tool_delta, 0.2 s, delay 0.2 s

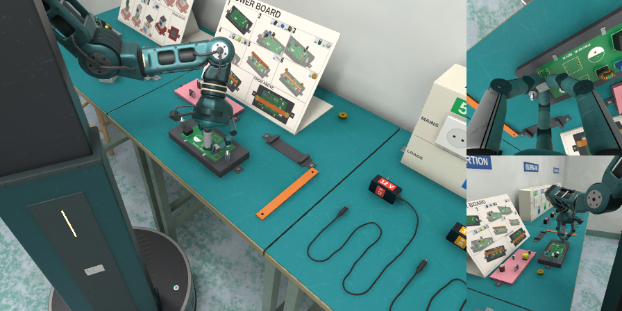R -60 688 722, -1 100 0, 29 0 96, 11, tips 0 -14 152, 10 6 152, -14 8 152. Base. Camera 754, -1 71 71, 100 2 0

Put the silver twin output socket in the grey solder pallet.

R500502513502497500489t499509495i494496497m509491494 B500500500
